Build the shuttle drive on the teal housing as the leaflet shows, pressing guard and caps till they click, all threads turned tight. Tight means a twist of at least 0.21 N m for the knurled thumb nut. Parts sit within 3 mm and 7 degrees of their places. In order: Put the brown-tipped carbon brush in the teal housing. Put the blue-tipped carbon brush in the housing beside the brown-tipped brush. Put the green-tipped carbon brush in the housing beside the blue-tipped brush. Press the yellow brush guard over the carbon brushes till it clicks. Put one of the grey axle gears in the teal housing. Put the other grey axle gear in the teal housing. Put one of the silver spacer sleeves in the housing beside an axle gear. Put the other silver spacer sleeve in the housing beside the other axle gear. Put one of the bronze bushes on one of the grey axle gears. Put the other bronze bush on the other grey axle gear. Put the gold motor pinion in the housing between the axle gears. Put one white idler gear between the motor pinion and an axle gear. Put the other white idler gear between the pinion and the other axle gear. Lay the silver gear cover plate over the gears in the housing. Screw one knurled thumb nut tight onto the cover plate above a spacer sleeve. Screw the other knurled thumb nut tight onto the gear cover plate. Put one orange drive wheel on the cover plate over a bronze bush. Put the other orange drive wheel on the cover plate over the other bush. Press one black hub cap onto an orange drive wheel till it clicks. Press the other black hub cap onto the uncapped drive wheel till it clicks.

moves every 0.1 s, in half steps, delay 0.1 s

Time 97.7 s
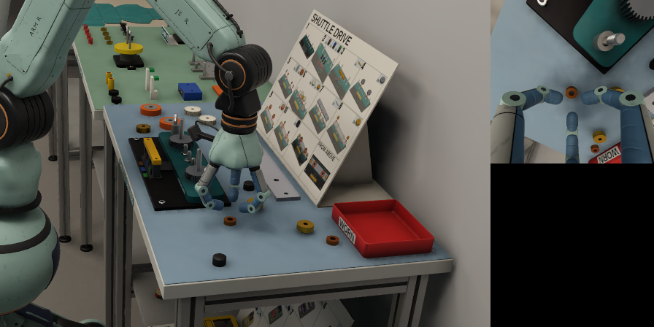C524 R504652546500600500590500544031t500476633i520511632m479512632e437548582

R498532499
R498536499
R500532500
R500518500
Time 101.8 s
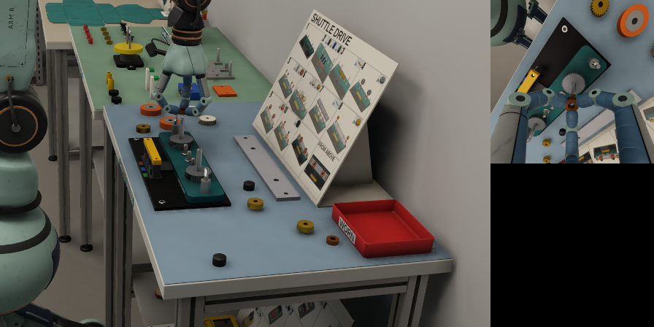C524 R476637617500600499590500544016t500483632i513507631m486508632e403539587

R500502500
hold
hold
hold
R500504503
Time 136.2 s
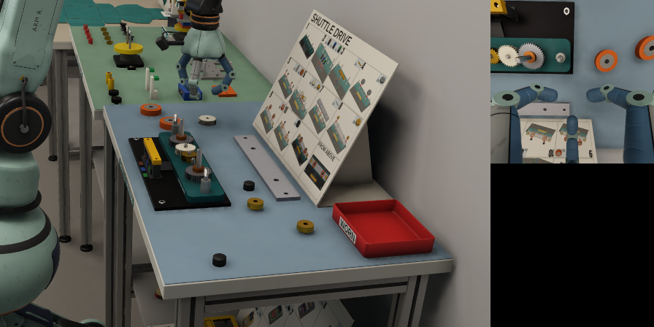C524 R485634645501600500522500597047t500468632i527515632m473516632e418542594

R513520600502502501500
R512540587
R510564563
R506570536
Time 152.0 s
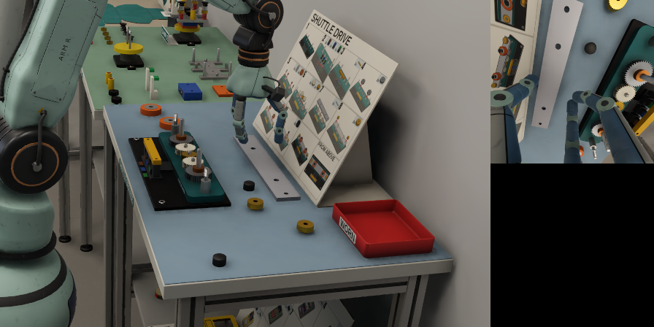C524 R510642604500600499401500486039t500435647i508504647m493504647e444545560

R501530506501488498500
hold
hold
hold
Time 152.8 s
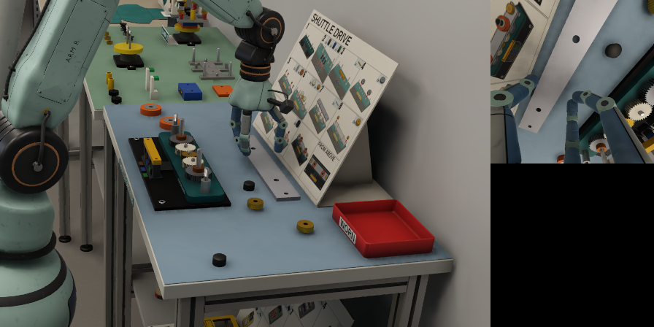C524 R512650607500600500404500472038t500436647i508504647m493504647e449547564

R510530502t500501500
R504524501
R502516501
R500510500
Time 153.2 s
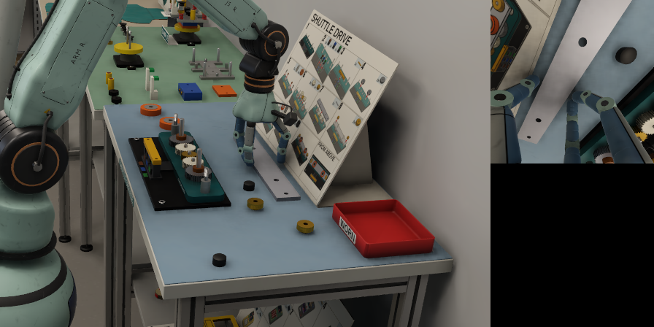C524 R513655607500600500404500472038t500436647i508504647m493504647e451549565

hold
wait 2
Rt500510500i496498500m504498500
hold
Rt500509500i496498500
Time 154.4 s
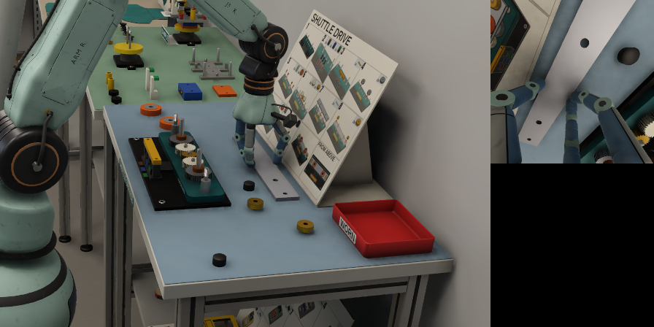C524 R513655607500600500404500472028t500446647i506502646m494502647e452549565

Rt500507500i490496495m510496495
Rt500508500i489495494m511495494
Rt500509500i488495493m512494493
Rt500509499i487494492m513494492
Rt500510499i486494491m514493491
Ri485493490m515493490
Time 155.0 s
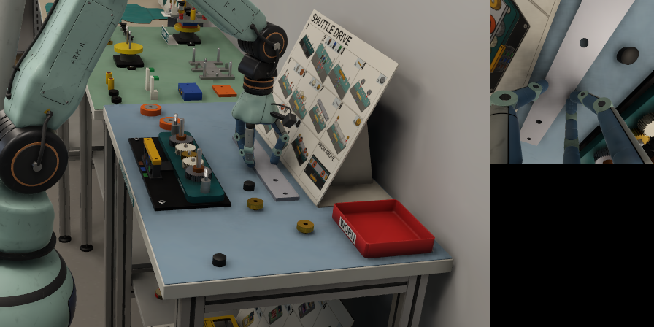C524 R513655607500600500404500472024t500452646i506501646m495501647e451549565

Rt500508500i484493490m516493490
R502500501i483492489m517492489
R502498501t500510499i482492488m518492488
R502496501t500511499i481491487m519491487
R500492500t500512498i480491486m520491486
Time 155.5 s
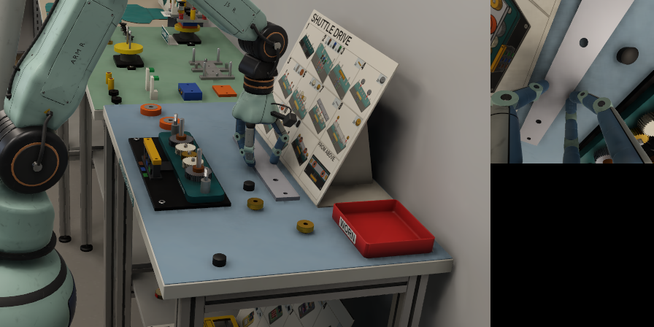C524 R513655607500600500404500472023t500451647i506501646m495500646e451549565

R500482500t500513498i479491485m521490485
R498466499t500514498i478490484m522490484
R496442499t500515497i477490483m523490483
R490422498t500516497i476489482m524489482
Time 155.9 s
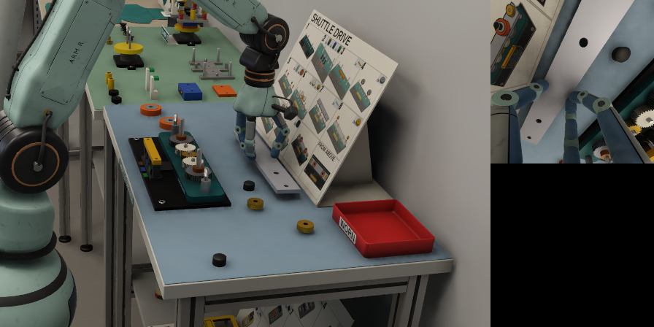C524 R513650607499600500404500472023t500451647i505500646m495500646e450548564

R474416492t500517497i475489481m524489481
R456420486t500518497i475488480m525488480
R433440480t500519496i474488479m526487479
R417466476t500520496i473487478m527487478
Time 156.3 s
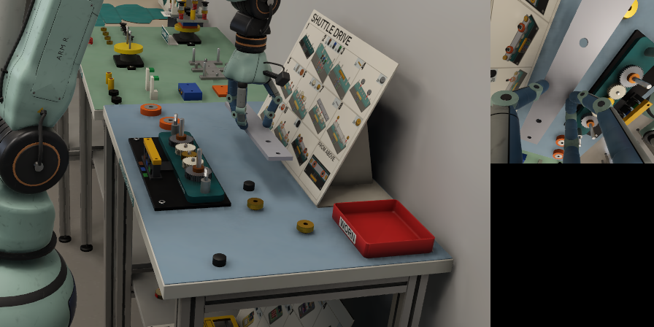C524 R503632604500600500404500472023t500451647i505500646m495500646e436542556

R414486473t500521496i472487477m528486477
R417496476t500522496i471486476m528486476
R444508482t500523495i471486475m529486474
R470516491499498502500t500524495i470485474m530485474
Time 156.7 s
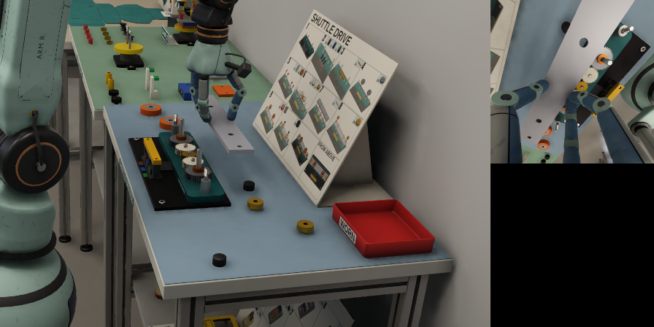C524 R488630600500600501404500472023t500451647i505500646m495500646e426540548

R490512498t500525494i469485472m531485472
Rt500526494m531484471
Ri468484471m532484470
Rt500527493i467483469m533483469
Rt500528493i467483468m533483468
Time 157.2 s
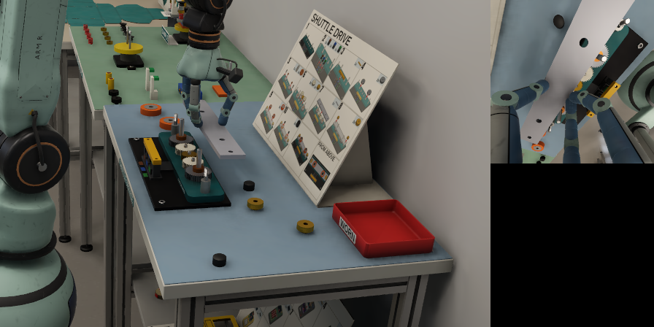C524 R485633599499600500404499472023t500451646i505500646m495500646e424539546

R500498500501500498500t500529493i466483467m534483467
Rt500530492i465482466m535482465
Rt500531492i465482465m535482464
hold
R491500496
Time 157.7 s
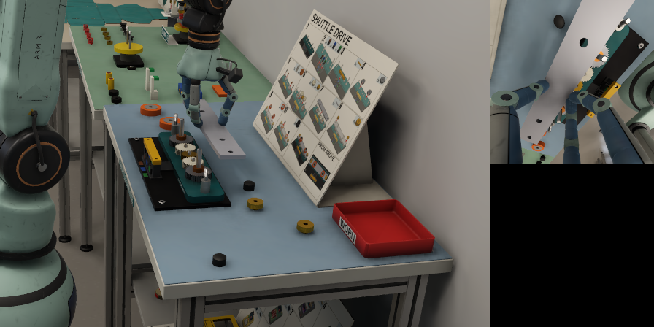C524 R485632599500600500404500472022t500452647i505501646m495500646e424539546

R482500495501500498500
R476500493502500497500
R476500493502500497500
R476500493
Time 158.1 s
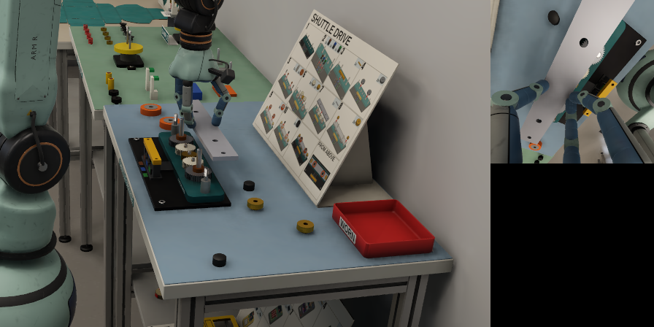C524 R481633598501600501404501471022t500452647i505501646m495500646e421539543

R475500494501502498500
R476500496502502497500
R479500495
R488502496
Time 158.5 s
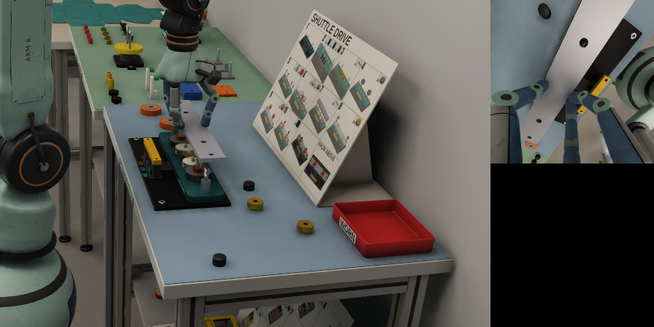C524 R476633596503600502404503472022t500452647i505501646m495500646e417539539

R497506498
R500510500
R500510500
R500506500
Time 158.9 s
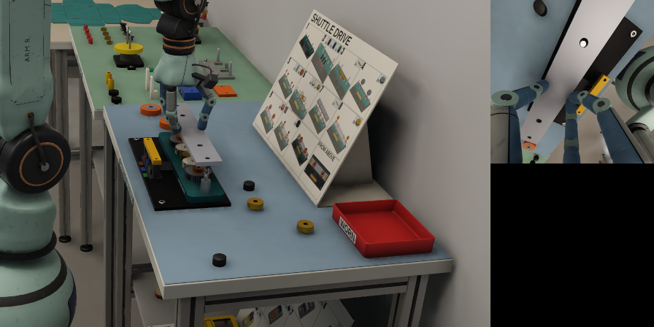C524 R475635596503600502404503472022t500452647i505501646m495500646e417539538

hold
hold
R500498500501500498500
hold
hold
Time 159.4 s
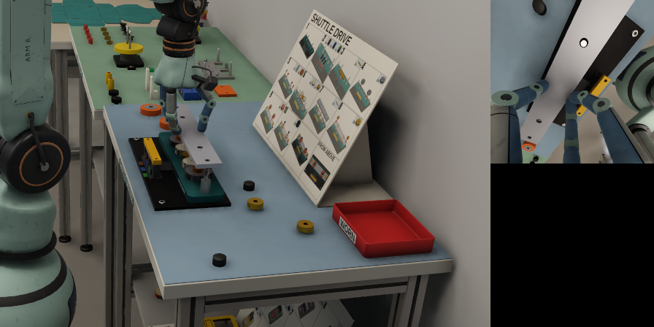C524 R475636596503600503404504472022t500452647i505501646m495501646e417539539

R500504500
R500510500
R500512500
R498510499
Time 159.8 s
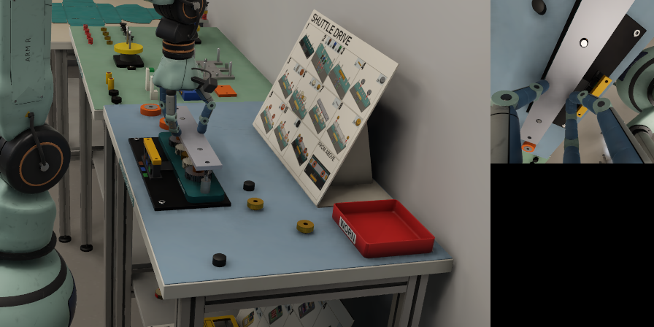C524 R475637596503600503404504472022t500452647i505501646m495501646e417539539

R500506500
hold
hold
hold
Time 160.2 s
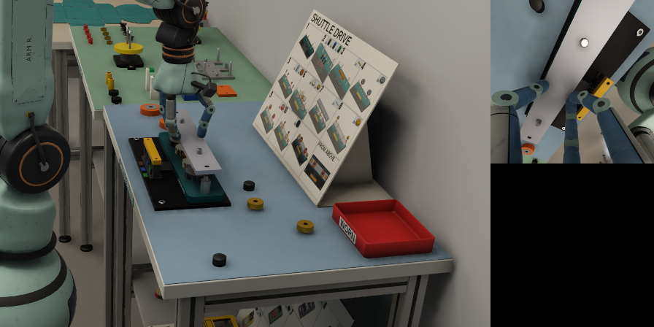C524 R475639596503600503404504472022t500452647i505501646m495501646e418539539

R498516499
R498530499
R501524498
R501510498
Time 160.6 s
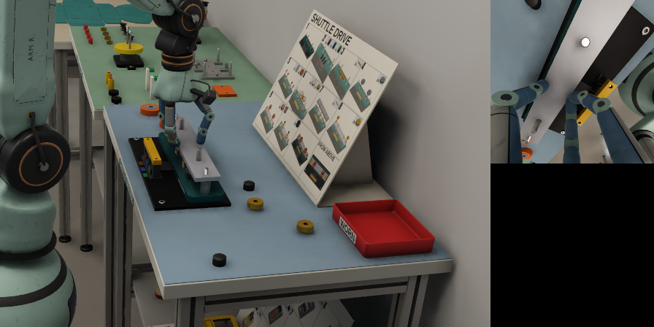C524 R475644596503600503404504472022t500452647i505501646m495501646e419539541

hold
hold
R500502500t500527493i470485472m530485472
Rt500511499i497501495m503500495
Rt500492501i534522503m466522503
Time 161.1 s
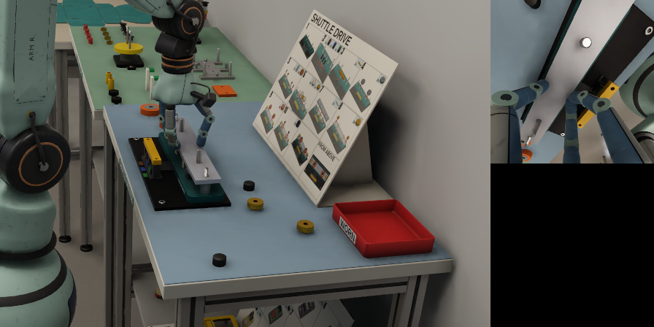C524 R475644596503600503404504472022t500452646i505501646m495501646e419539541

Rt500485500i548529501m452529501
R498500499t500481499i546527501m454527501
Rt500485499
Rt500496500
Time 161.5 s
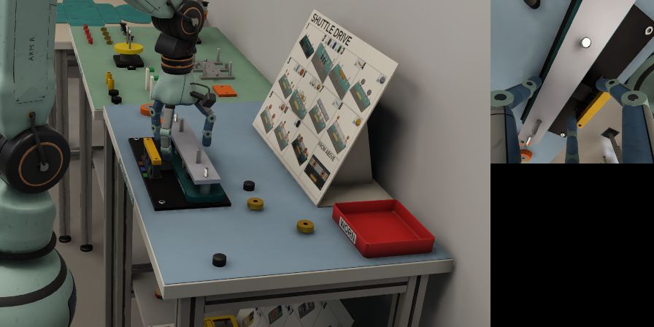C524 R475644596503600503404504472099t500437646i548527648m452527648e419539541

Rt500501500m496503499
Rt500503500
Rt500502500
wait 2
R500496500
R500488500
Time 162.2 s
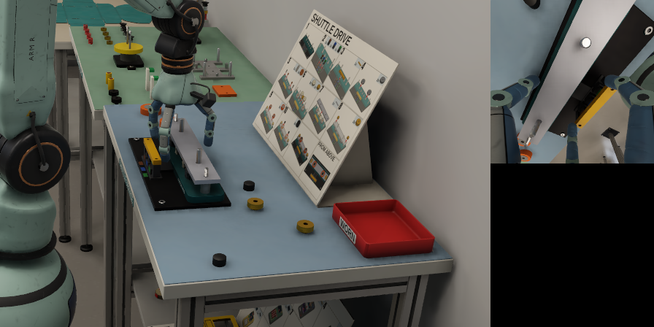C524 R475644596503600503404504472110t500437646i555531646m446531647e419539541

R500484500
R500482500
R500486500
hold
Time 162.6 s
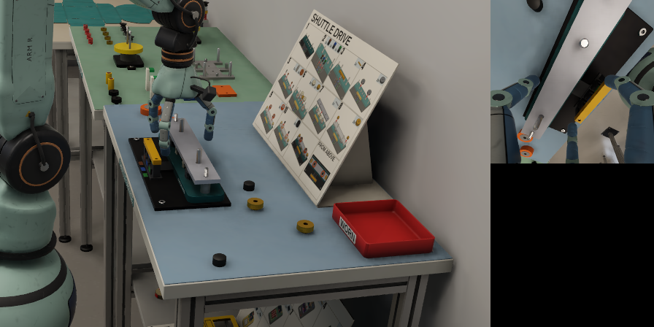C524 R475641596503600503404504472110t500437646i555531646m446531647e418539540

hold
R500500500
hold
Rt500499500i501501500m499501500
Rt500495501i505503501m495503501
Rt500489501i511506501m489506501
Rt500484500i514508500m486508500
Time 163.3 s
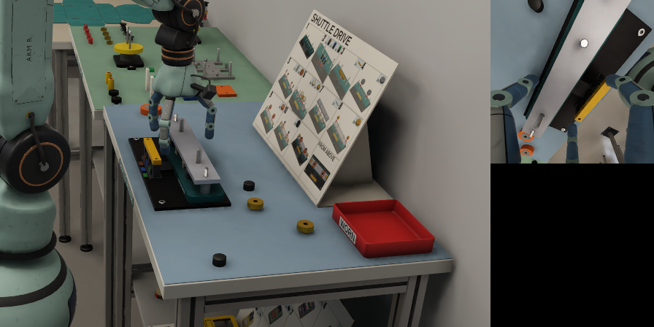C524 R475640596503600503404504472122t500431647i560534647m440535647e418539540

Rt500490500i511507499m489506499
Rt500492499
hold
Rt500498500
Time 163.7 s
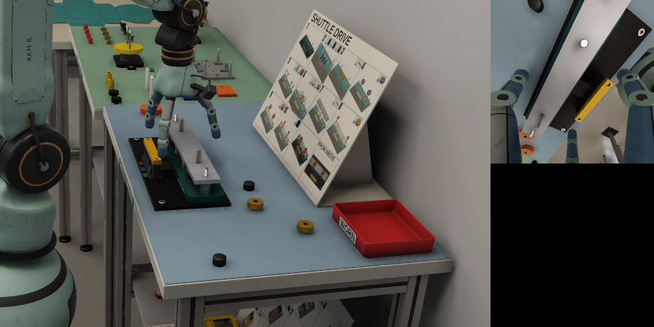C524 R475640596503600503404504472142t500418647i571541646m430541647e418539540

hold
R507500493t500513500i489493500m510494500
R520500482t500512500
R537500465500504500500t500511499i490494500m510494500
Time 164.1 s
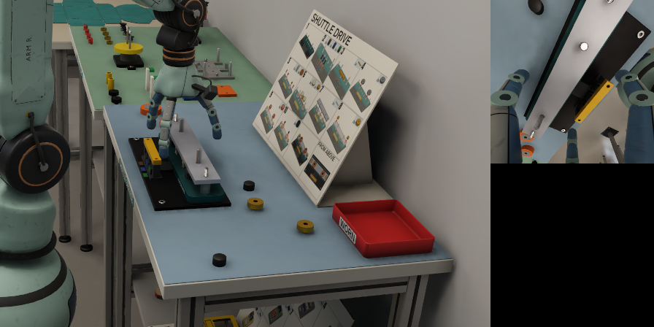C524 R477640594503600503404504472128t500428647i562536647m438536647e417539540

R554500448499508502500t500507500i490494500m509495500
R566500434499520502500t500506500i489494500m510494500
R571500430500534500500t500505500i489494500m510494500
R574500430499542502500t500506500i490494500m510494500
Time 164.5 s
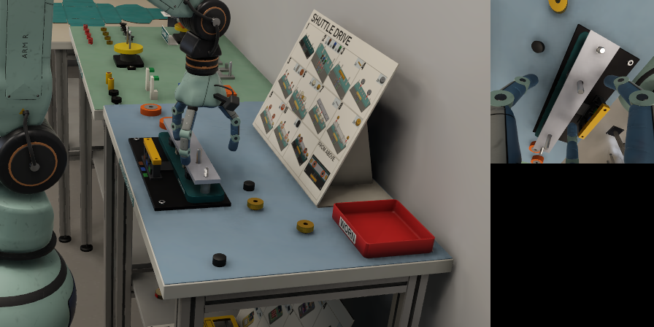C524 R490640581502600503401503487105t500436647i550529647m449530647e419539547

R574502430499546502500t500507500i489494500m510494500
R576504431497546500500t500508500i489494500m510494500
R580504432497546500500t500509500i501500500m510494500
R579504433497546500500t500509500m510494500
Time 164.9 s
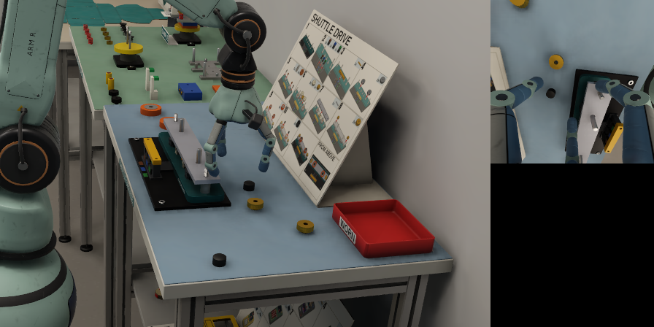C524 R507641566501600502402500521082t500445647i540524647m460523647e430540552

R579506436497546500500t500509500m511494500
R581506437497544500500t500509500m511494500
R583508438497546500500t500512500m510495500
R580512442497544500500t500512500m505497500
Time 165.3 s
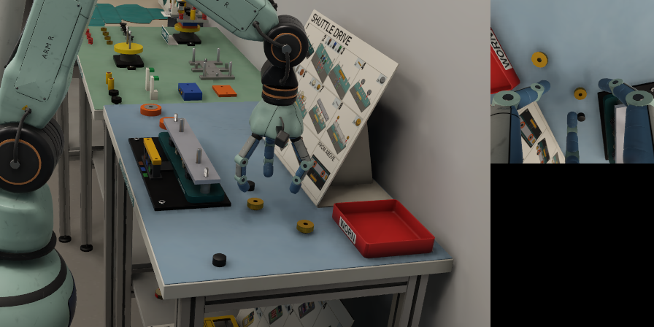C524 R524642552500600502415499553069t500457647i546527647m472516647e445545552

R576516448497538500500t500512500m503498500
R559524461497528500500t500503499i498498500m502498499
R531532480498514499500t500508497i486491498m512493495
R511526495t500505500i496497500m501500500
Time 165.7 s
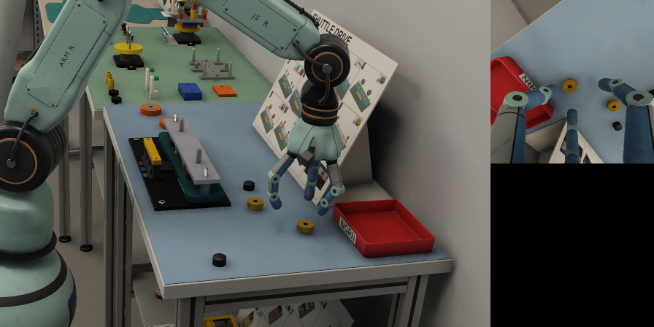C524 R537647543499600501428499569056t500467646i543525646m477513646e458550550

R500512500t500503501i489494501
R500502500498500499500t500502501i490495501
hold
Ri490494500
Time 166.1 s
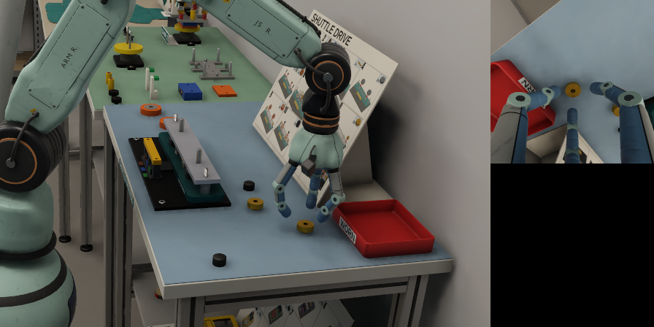C524 R537648543500600500428500569045t500472646i531518647m477514647e459550550

Rt500512496i487493495m513492494
Rt500500501i496498500m499500500
Rt500498501
Rt500494502i503501502
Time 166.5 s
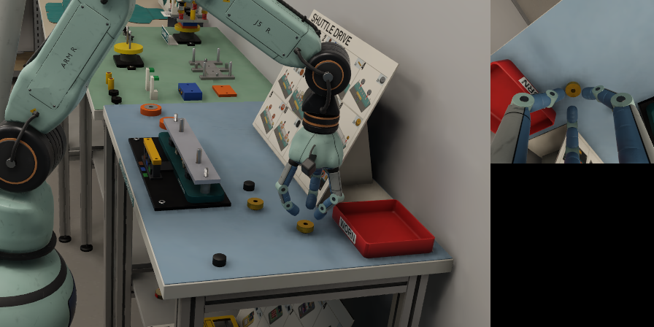C524 R537648543500600500428500569032t500476646i522513645m481511645e459550550

R500506500
R497516500
R496524499
R497530498
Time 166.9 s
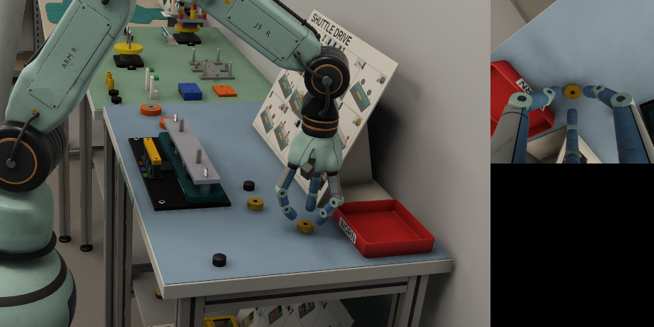C524 R536652543500600500428500569040t500472647i524514647m476514647e459551550

R498528499
R500520500
R500512500
hold
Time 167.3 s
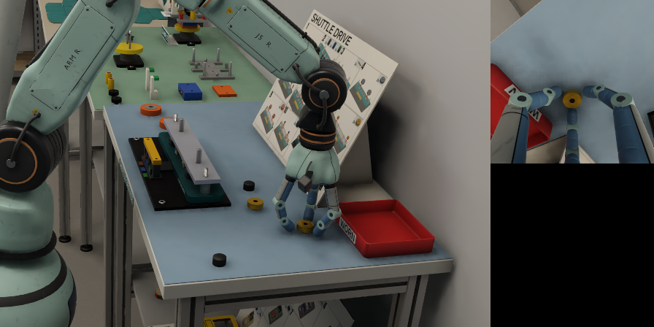C524 R536656543500600500428500569040t500472647i524514647m476514647e461552550

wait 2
Rt500505500i496498500m504498500
hold
Rt500505500i496498500m505498500
Rt500505500i496498500m505497500
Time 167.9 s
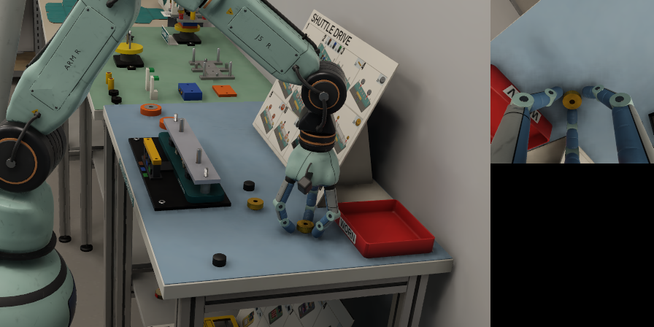C524 R536656543500600500428500569034t500476647i522513647m478513647e461552550

Rt500505500i496498500m504497500
Rt500505500i496498500m504497500
Rt500500499i498499500m500500499
Rt500507497i493496496m508495496
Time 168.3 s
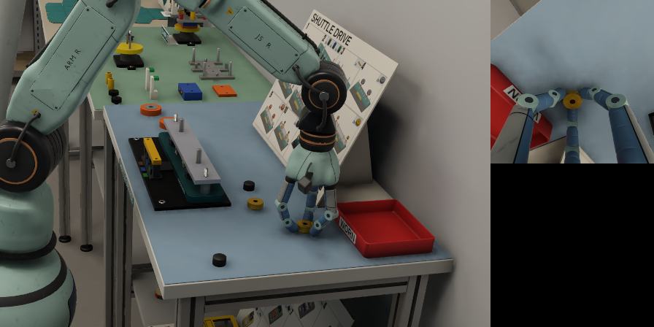C524 R536656543500600500428500569026t500480647i519511647m481511647e461552550

Rt500513494i485491492m516490491
Rt500515493i483490490m519489490
R500492500t500512495i487492494m515491493
R500476500
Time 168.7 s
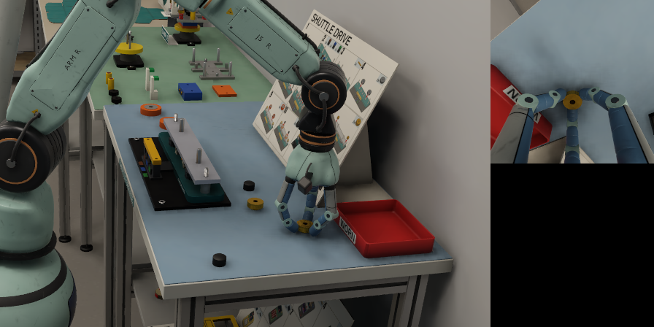C524 R536656543500600500428500569023t500481646i517510646m483510646e461552550

R493452503
R485426507i487492493
R470416515
R446424528t500513494i485491492m516490491
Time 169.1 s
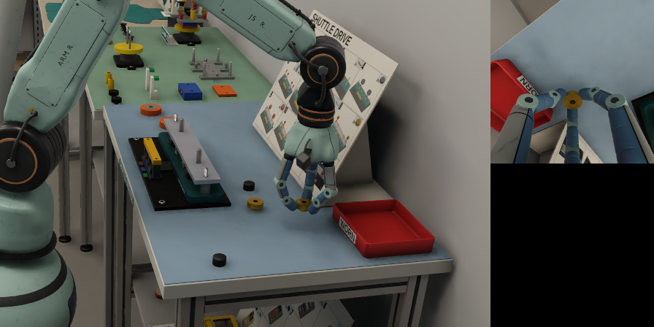C524 R533642545500600500428500569023t500481646i517510646m483510647e452547551

R424444539t500515493i483490490m518489489
R410470544t500516492i481489489m520488488
R403490547
R402498549
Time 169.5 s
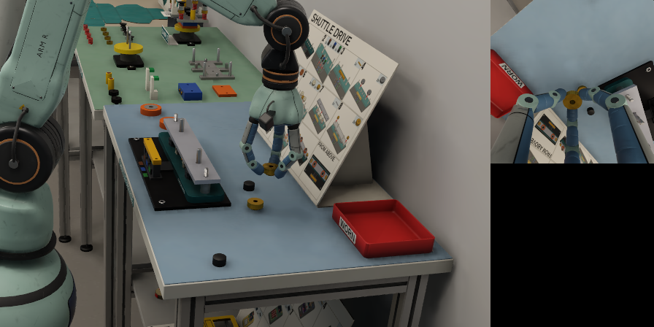C524 R517634553501600500428501569023t500481646i517510646m483510646e438542552

R403498547
R406500546
R424506539
R452514523
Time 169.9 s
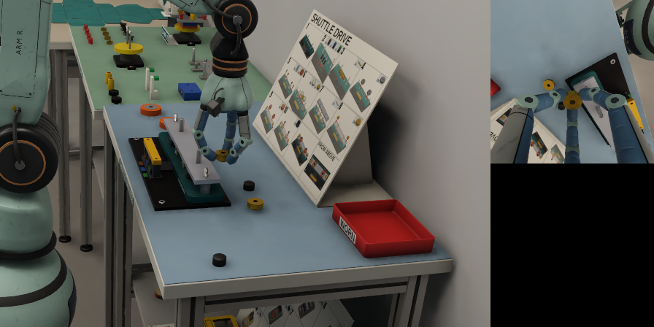C524 R496634563501600500428501569023t500481646i517510646m483510646e418539550

R478516511
R492510504t500513494i485490492m517490491
Rt500511495i487492494m514492493
hold
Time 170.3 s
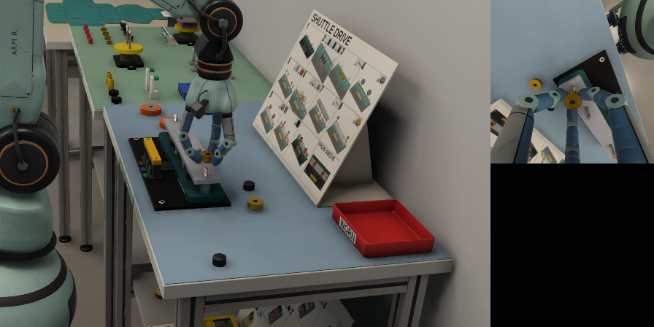C524 R492636565500600500428500569023t500481646i517510646m483510646e414539548

Ri487492493
hold
hold
R498510499
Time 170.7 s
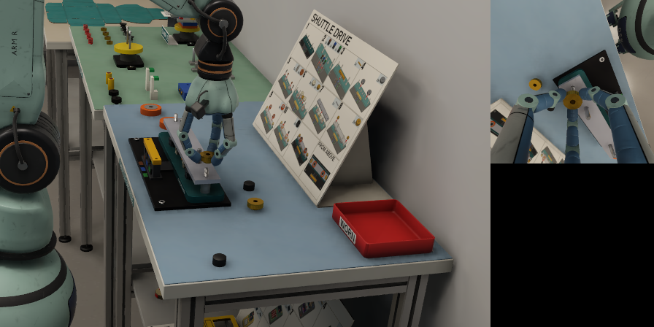C524 R492636565500600500428500569023t500481646i518510646m483510646e414539549

R498520499498500499500
R498520499
R498514499
R500506500
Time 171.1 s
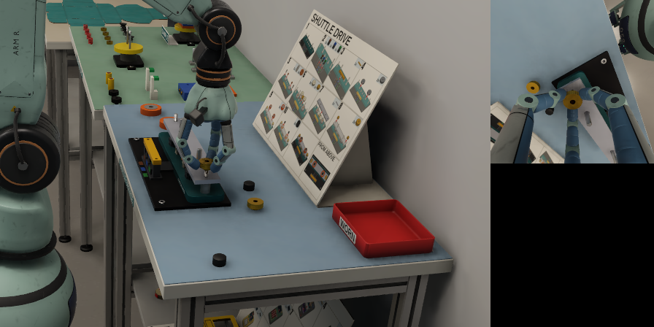C524 R491640565500600499428501569023t500481646i518510646m483510646e416539549

hold
hold
R500504500
R500510500
R500510500
